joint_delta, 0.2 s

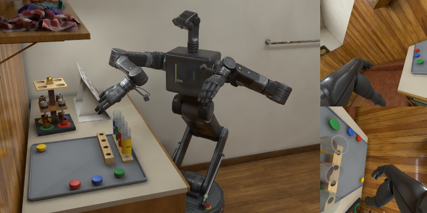R joints 107 13 -101 73 50 -95 39, 632 -158 1055, 2 -71 -71, 100 4 0, 61, tips 15 9 124, 24 85 125, 6 85 126, -10 41 66, -21 39 60. L joints 76 70 -45 128 49 -75 53, 498 291 1135, 50 0 -87, -87 0 -50, 96, tips 15 12 123, 21 -106 124, 4 -106 125, -13 -107 122, -28 -104 102. Torso joints 266. Base. Camera 1766 796 1665, -80 -46 -38, -50 86 1

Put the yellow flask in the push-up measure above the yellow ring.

R484424487466468513475499t500500500i500500500m500500500r500500500l500500500 L500498502500501497499500 B500500500
